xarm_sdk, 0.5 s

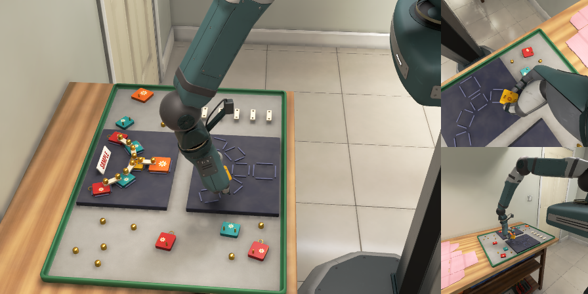R 485 159 89, -4 -67 -74, -37 70 -61, 17, tips 15 25 124, 15 70 126, 7 45 63. Base. Camera 392 1045 945, 8 -75 -66, -100 -10 -1
arm.set_servo_cartesian([484.7, 158.8, 88.7, -140.5, -16.0, -164.7])
arm.set_gripper_position(154)
arm.move_thumb(15.0, 25.1, 124.3)
arm.move_index(14.5, 69.8, 125.7)
arm.move_middle(6.5, 45.1, 62.7)
base.move(0.0, 0.0, 0.0)

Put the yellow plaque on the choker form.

arm.set_servo_cartesian([457.3, 91.5, 77.4, -166.5, -30.6, -121.6])
arm.set_gripper_position(25)
arm.move_thumb(15.7, 32.8, 122.6)
arm.move_index(15.5, 61.8, 124.2)
arm.move_middle(6.5, 45.1, 63.5)
